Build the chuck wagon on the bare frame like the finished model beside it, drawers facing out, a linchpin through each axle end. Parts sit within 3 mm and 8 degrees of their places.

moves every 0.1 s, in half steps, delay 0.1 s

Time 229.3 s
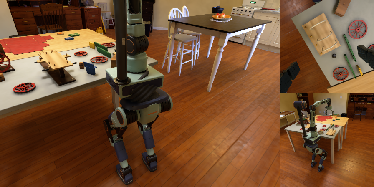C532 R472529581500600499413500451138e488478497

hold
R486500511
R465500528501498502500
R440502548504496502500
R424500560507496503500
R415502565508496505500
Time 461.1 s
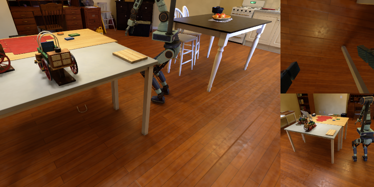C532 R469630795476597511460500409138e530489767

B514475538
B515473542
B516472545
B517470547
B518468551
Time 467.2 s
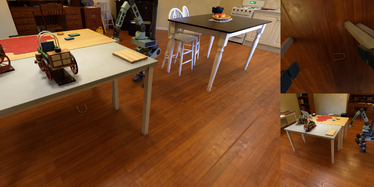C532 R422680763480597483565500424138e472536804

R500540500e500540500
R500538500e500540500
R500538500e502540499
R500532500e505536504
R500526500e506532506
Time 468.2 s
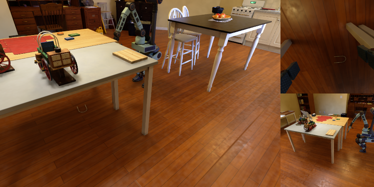C532 R422693763480597483565500424138e473551806

hold
R488514488502500499460
R476530475502498499460
R465548461502498496460
R458560453502498496460
R457572449505498497460
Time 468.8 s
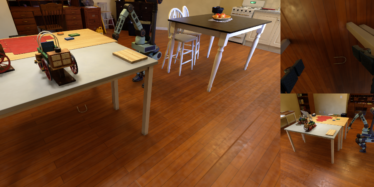C532 R418699758482597484566500425114e467557800

R459578448503496498460
R461582451502496499460
R463586454501498497460
R469588456502498499460
R470592457500496500460
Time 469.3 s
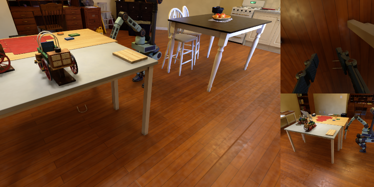C532 R407720744486598488567500426041e453578785

R475592459
R477594462498498501500
R481596465499496503500
R485600467498496504500
R489600469
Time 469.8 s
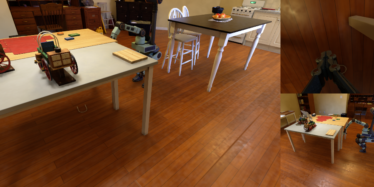C532 R400746733487598488569501428000e444603774

R490600471496498505500
R492602475494496506500
R496600477494496506500
R500602481492498507500
R503602482492498507500
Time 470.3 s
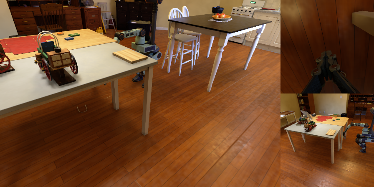C532 R398771727485598485571501430000e443631770

R508600486491496508500
R513600490491496508500
R516602495489498509500
R518598499490498511500
R520584502492498510500
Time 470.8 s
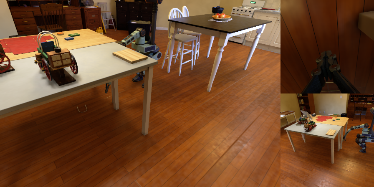C532 R401802723479595477573500431000e448661773

R519568505491498508500
R515546505
R512530504495498503500
R504512500
hold
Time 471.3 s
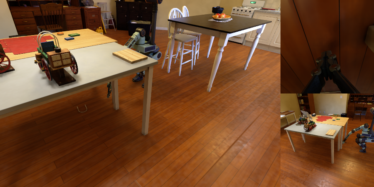C532 R405819724474592471574500432000e454679779

hold
hold
B503500500
B510500500
B520499500
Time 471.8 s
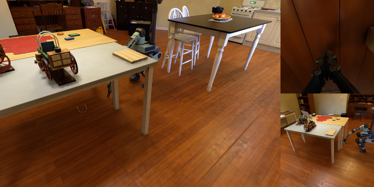C532 R405819724474592471574500432000e454680779

B531498500
B541498500
B550498500
B556497500
B561496500
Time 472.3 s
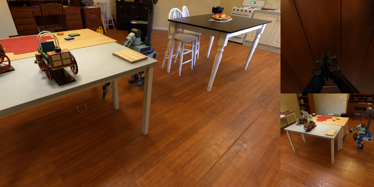C532 R388819711474592471574500432000e440680768

B565497500
B566497500
B566497500
B564497500
B560497500
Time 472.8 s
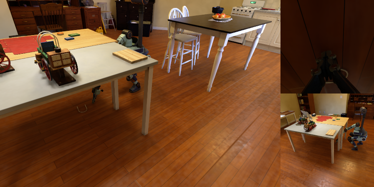C532 R360819689474592471574500432000e412680746

B555497500
B549497500
B539498500
B530499500
B519499500
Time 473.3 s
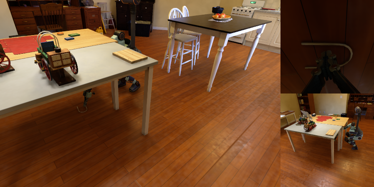C532 R338819673474592471574500432000e389680729

B508499500
hold
hold
B502499500
B508498500
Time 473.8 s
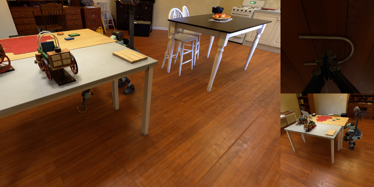C532 R336819671474592471574500432000e385680726

B513496499
B510497499
hold
hold
hold
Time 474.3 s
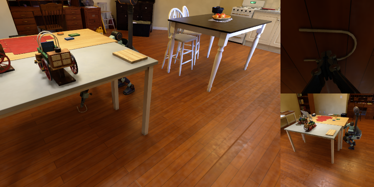C532 R332819670474592471574500432000e381680724

R507504500
R525512503498496501500
R548522506498494504500
R551522507496494505500
R531512505
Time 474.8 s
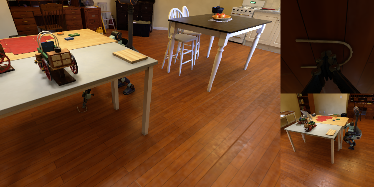C532 R339822671473591469576500435000e383680723

hold
R500500500
hold
hold
hold
hold
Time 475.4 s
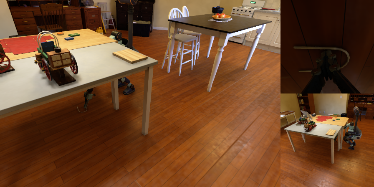C532 R341823671473591468576500435000e384680722

R499500498
hold
R500500500
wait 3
B495500500
B485500500
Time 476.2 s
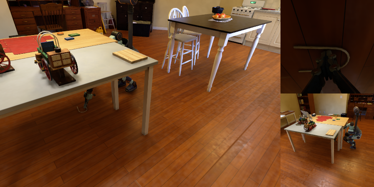C532 R341823671473591468576500435000e384680722

B474499500
B464499500
B455499500
B448500500
B442499500
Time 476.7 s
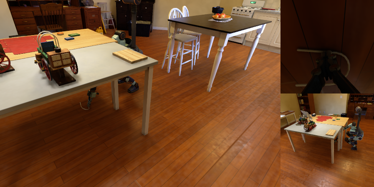C532 R353823681473591468576500435000e395679732

B437499500
B435499500
B434499500
B433499500
B436499500
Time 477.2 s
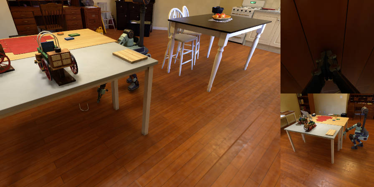C532 R376823702473591468576500435000e421680755

B439499500
B444499500
B451500500
B458500500
B466500500
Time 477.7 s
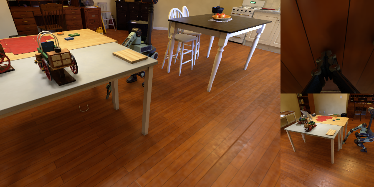C532 R403823725473591468576500435000e446680776

B476499500
B486499500
hold
hold
B500500500
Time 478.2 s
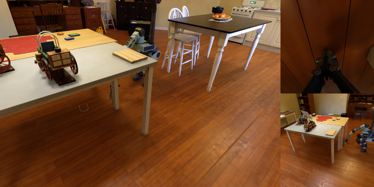C532 R412823733473591468576500435000e454680784

R499498498499504498500
R492494491500514493500
R485488486501524486500
R485486486499524487500
R490492492500514493500
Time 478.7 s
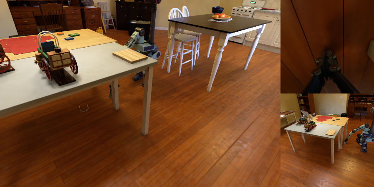C532 R410822731475592470569496428000e455680784

R499498498501504497500
R500500500
hold
hold
hold
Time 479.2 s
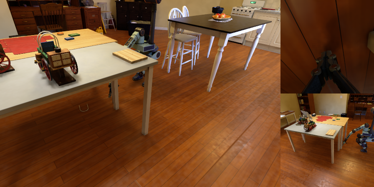C532 R409821730476593472564494424000e455680784

hold
R503500501
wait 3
B503500500
B510500500
B520500500
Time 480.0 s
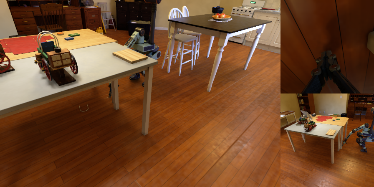C532 R409821730476593472564494424000e455680783

B531501500
B540501500
B549501500
B555501500
B561501500
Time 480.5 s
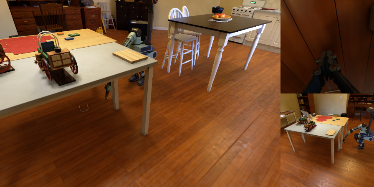C532 R396821718476593472564494424000e441679771

B564501501
B566501501
B566501500
B565501500
B562501500
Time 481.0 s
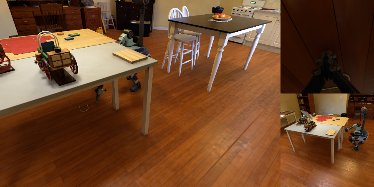C532 R372821697476593472565494424000e414680748

B559500500
B553500500
B547501500
B539501500
B530501500
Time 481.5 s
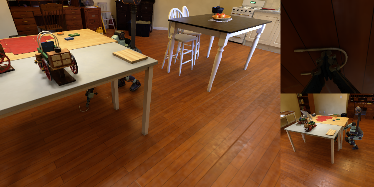C532 R346821674476593472565494424000e391680728

B520500501
B510500501
hold
hold
hold
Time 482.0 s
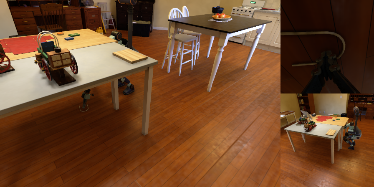C532 R338821668476593472565494424000e384680721

hold
R501502502
R513508511502500496500
R524514521503500493500
R524514521504500495500
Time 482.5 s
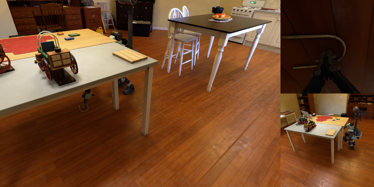C532 R340822669477593472565493424000e384680721

R520512518505500497500
R516508511
R511506510501500497500
R509504507501500497500
hold
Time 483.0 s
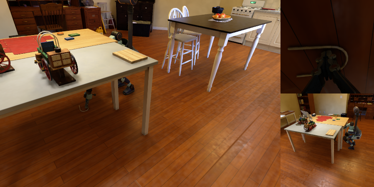C532 R344824673480595475564493424000e383679721

hold
hold
R496500500
R487498498500500500500
R490498499502500499500
R500498500505500497500
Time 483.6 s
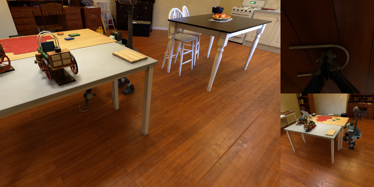C532 R343824673480595475564493424000e383679721

R507500503507500496500
R509500507506500494500
R510500508506500494500
R510500508508500493500
R512500509509500492500
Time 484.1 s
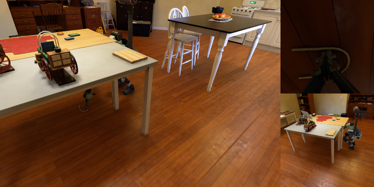C532 R345824674485597481564495424000e384679721

R514500512509500492500
R515502514508498493500
R514502512508498493500
R517502513509500495500
R517500513509500495500
